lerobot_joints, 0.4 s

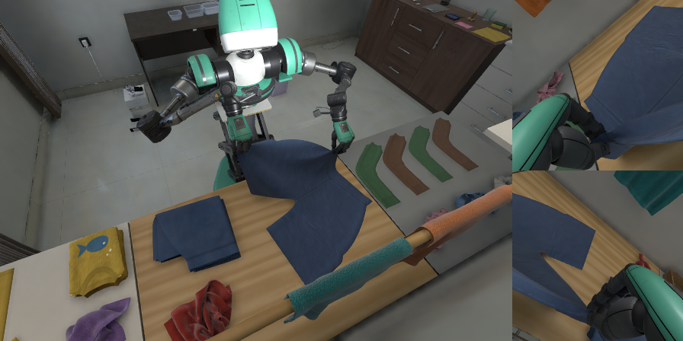R joints 82 55 -49 132 67 -105 64, 427 -155 1062, -4 -1 -100, 100 1 -4, 0, tips 14 38 125, 20 53 126, 4 51 125, -12 47 122, -28 49 109. L joints 57 68 -45 124 54 -78 50, 497 245 948, 0 0 -100, -100 -1 0, 1, tips 16 -37 125, 22 -54 127, 6 -53 125, -12 -47 122, -27 -49 110. Torso joints 227. Base. Camera 1015 -365 1738, -55 24 -80, 39 92 1
{"right_j1.pos": 81.9, "right_j2.pos": 54.7, "right_j3.pos": -49.3, "right_j4.pos": 132.1, "right_j5.pos": 67.0, "right_j6.pos": -104.6, "right_j7.pos": 63.9, "right_grip.pos": 0, "right_thumb_x.pos": 14.3, "right_thumb_y.pos": 38.3, "right_thumb_z.pos": 124.7, "right_index_x.pos": 20.3, "right_index_y.pos": 52.6, "right_index_z.pos": 126.1, "right_middle_x.pos": 3.8, "right_middle_y.pos": 51.2, "right_middle_z.pos": 124.8, "right_ring_x.pos": -12.5, "right_ring_y.pos": 47.0, "right_ring_z.pos": 122.1, "right_little_x.pos": -27.6, "right_little_y.pos": 49.0, "right_little_z.pos": 109.4, "left_j1.pos": 56.7, "left_j2.pos": 68.1, "left_j3.pos": -44.6, "left_j4.pos": 124.3, "left_j5.pos": 53.6, "left_j6.pos": -78.4, "left_j7.pos": 49.6, "left_grip.pos": 1, "left_thumb_x.pos": 15.8, "left_thumb_y.pos": -37.2, "left_thumb_z.pos": 125.2, "left_index_x.pos": 21.7, "left_index_y.pos": -53.8, "left_index_z.pos": 126.5, "left_middle_x.pos": 6.4, "left_middle_y.pos": -53.1, "left_middle_z.pos": 125.5, "left_ring_x.pos": -12.4, "left_ring_y.pos": -47.0, "left_ring_z.pos": 122.0, "left_little_x.pos": -27.2, "left_little_y.pos": -49.4, "left_little_z.pos": 109.6, "t1.pos": 227.4, "forward.pos": 0.0, "left.pos": 0.0, "turn_left.pos": 0.0}

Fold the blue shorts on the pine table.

{"right_j1.pos": 82.2, "right_j2.pos": 54.5, "right_j3.pos": -49.2, "right_j4.pos": 131.9, "right_j5.pos": 67.2, "right_j6.pos": -104.8, "right_j7.pos": 63.8, "right_grip.pos": 0, "right_thumb_x.pos": 19.9, "right_thumb_y.pos": 74.2, "right_thumb_z.pos": 106.2, "right_index_x.pos": 19.4, "right_index_y.pos": 31.0, "right_index_z.pos": 116.0, "right_middle_x.pos": 4.7, "right_middle_y.pos": 42.1, "right_middle_z.pos": 120.2, "right_ring_x.pos": -12.5, "right_ring_y.pos": 47.6, "right_ring_z.pos": 122.0, "right_little_x.pos": -27.0, "right_little_y.pos": 49.3, "right_little_z.pos": 109.3, "left_j1.pos": 56.9, "left_j2.pos": 67.8, "left_j3.pos": -44.6, "left_j4.pos": 124.1, "left_j5.pos": 53.6, "left_j6.pos": -78.6, "left_j7.pos": 49.5, "left_grip.pos": 0, "left_thumb_x.pos": 19.4, "left_thumb_y.pos": -75.4, "left_thumb_z.pos": 105.6, "left_index_x.pos": 18.8, "left_index_y.pos": -30.2, "left_index_z.pos": 115.5, "left_middle_x.pos": 5.3, "left_middle_y.pos": -41.6, "left_middle_z.pos": 119.7, "left_ring_x.pos": -12.4, "left_ring_y.pos": -46.8, "left_ring_z.pos": 121.9, "left_little_x.pos": -27.0, "left_little_y.pos": -50.2, "left_little_z.pos": 109.5, "t1.pos": 227.5, "forward.pos": 0.1, "left.pos": 0.0, "turn_left.pos": 0.0}
